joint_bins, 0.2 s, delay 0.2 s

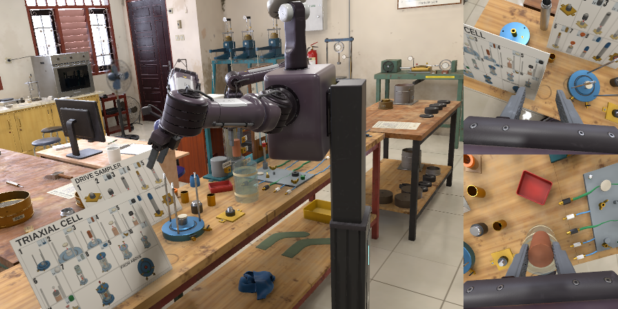R joints 122 71 -127 104 -80 5 -32, 453 -398 262, 6 -3 -100, -47 -88 0, 37. L joints 117 69 -97 134 -83 -8 -26, 457 245 375, 50 0 -87, 0 -100 0, 50. Torso joints 812. Base. Camera -287 1324 759, 39 -88 -28, -92 -38 -8

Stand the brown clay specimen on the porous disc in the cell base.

117 104 136 129 137 131 135 78 128 128 128 128 128 128 128 115 128 128 128 128
